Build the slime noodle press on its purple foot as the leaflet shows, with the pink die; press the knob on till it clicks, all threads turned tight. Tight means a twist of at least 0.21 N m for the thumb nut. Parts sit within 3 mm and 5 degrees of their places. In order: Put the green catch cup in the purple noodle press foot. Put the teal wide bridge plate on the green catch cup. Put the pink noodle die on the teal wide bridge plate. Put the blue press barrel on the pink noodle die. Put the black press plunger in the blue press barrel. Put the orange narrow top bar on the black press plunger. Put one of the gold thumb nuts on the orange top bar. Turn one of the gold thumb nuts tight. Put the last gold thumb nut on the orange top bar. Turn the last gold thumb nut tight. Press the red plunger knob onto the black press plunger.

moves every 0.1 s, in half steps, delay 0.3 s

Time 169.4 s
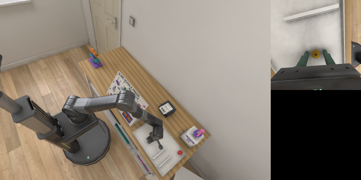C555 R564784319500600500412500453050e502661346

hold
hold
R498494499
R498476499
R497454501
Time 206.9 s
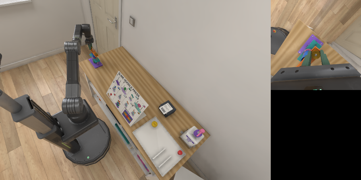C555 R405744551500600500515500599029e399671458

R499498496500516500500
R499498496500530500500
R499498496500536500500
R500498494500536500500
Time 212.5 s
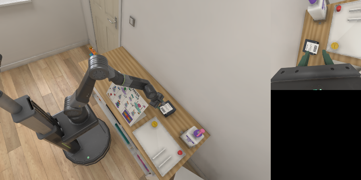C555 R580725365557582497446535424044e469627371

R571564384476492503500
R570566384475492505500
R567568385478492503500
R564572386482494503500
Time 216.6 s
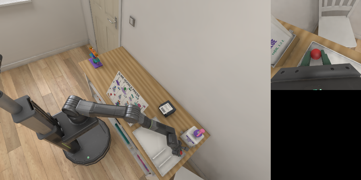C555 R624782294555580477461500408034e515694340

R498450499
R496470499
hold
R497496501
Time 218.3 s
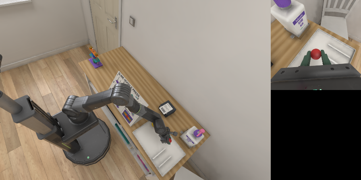C555 R592754314553582478472493404034e493648351

R387448570491488508500
R388450573493488508500
R390452578495488509500
R391456582496488507500
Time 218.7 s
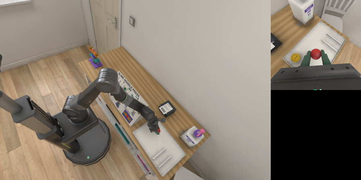C555 R564740330550583474481481404034e469626360

R392460585498488506500
R395464590498486506500
R397468595498484506500
R400472600501484504500
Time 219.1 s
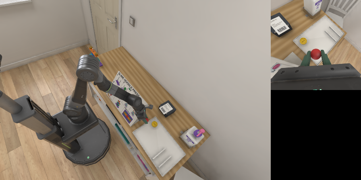C555 R541730348548584475491477403034e446615366

R403474603503484503500
R406478606505484504500
R408484609506482502500
R411488612508482502500
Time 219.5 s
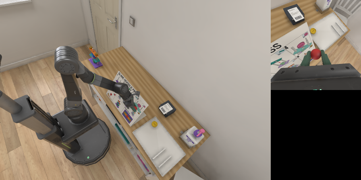C555 R521724366549585479502476403034e428611368

R414490615510482503500
R415494618510482501500
R417498620512482502500
R420502623512484502500
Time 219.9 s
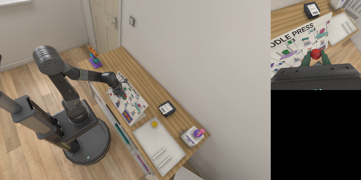C555 R501720389550586488514479403034e413609363

R421502626512484502500
R421504626512484502500
R421504626513484504500
R421504626511484504500
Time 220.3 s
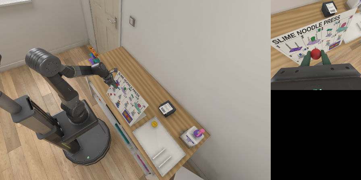C555 R483720415551586501526486405034e411609361

R420504623510486503500
R418504623510486503500
R418502623510486503500
R420502623508488501500
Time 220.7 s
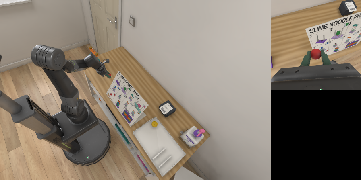C555 R464721445549586515538494408034e413610374

R420504623506490500500
R418504623506490500500
R419504621505490497500
R419504619505490497500
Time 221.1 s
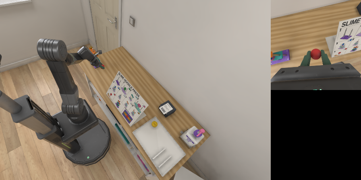C555 R448721467547585523546499411034e410612386

R419504619503492497500
R419502619504492495500
R422502617504492495500
R427504613504492495500
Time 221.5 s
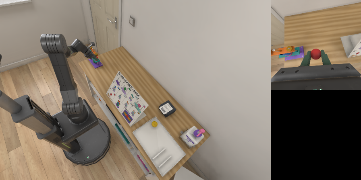C555 R429723497547583530553501415034e401620409

R439508610503492497500
R471514596503494499500
R503518575503496499500
R524518554
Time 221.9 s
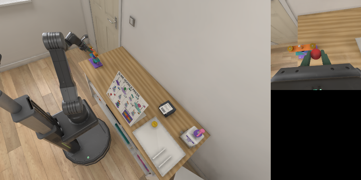C555 R412724522548581533557500418034e392633426

R532516538
R523510520
hold
R501496498
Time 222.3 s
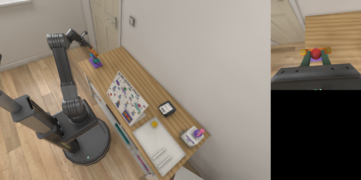C555 R412728537548580535559500419034e392640435

hold
hold
hold
R501498496
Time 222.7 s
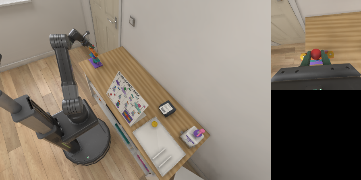C555 R415729540548580535559500419034e393642437

R502498494
hold
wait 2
R501500498
R501504498
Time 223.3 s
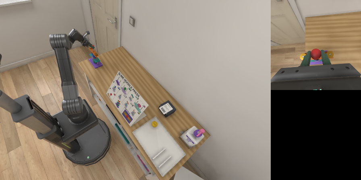C555 R415729539548580535559500419034e393641437

R501508498
R501508496
R501508496
R501508498
R501510498
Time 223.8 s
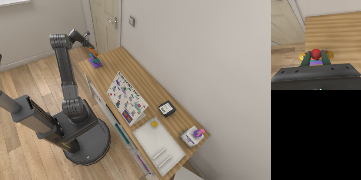C555 R415731539548580535559500419034e393642437

R501510498
R501508498
R501508498
R501508498
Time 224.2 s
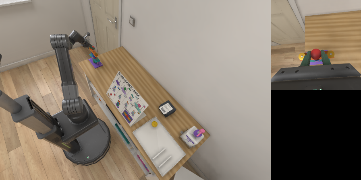C555 R415733539548580535559500419034e393643438

R501508498
R501512496
R501516496
R501520498
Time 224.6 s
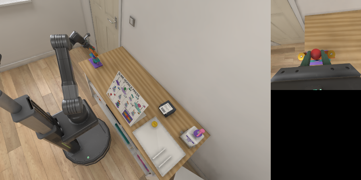C555 R415734539548580536559500419034e393643438

R501524498
R502498501500500500500
R503498499499500502500
hold
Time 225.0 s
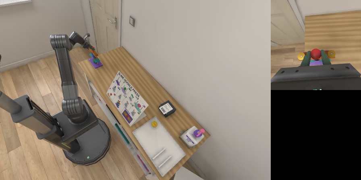C555 R415735539549579536559500420034e393644439

hold
hold
hold
R501500496499500502512
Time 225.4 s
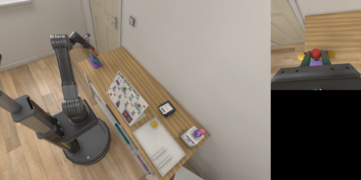C555 R415735540549580536559500420034e393644439

hold
hold
hold
hold
hold
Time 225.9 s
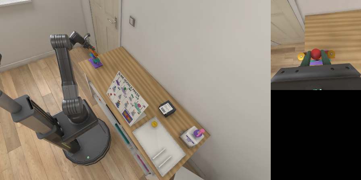C555 R415735539548580536559500420034e393643438

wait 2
R490482491
R478464482500500500506
R465450472
R457444465500500500518
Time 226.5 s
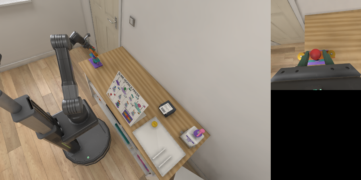C555 R415735539548580536559500420046e393643438

R447442457
R442442454500500500506
R452452461
R467466472
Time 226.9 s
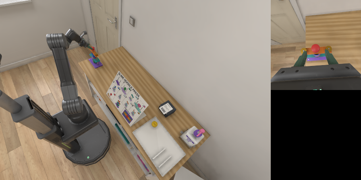C555 R408725534548580536559500420064e391638432

R483484486
R496494494
hold
hold
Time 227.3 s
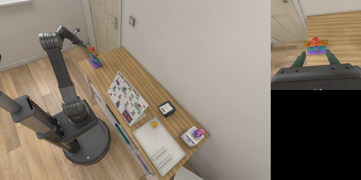C555 R397715526548580536560501420070e387631423

hold
hold
R501500498
hold
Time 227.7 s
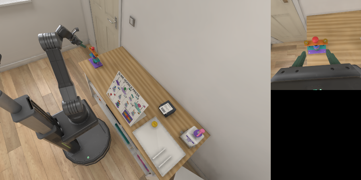C555 R397715526548580536559500420070e387631423

hold
hold
hold
hold
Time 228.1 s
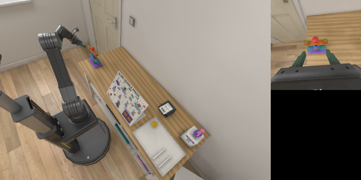C555 R397715526548580536559500420070e387631423

done
